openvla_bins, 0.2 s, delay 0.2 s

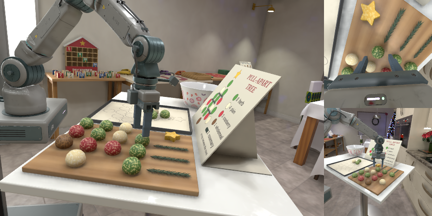R -61 59 617, -11 95 28, 45 30 -84, 60. Base. Camera 303, 10 -95 -28

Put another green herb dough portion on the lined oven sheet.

128 130 129 128 128 128 140 128 128 128
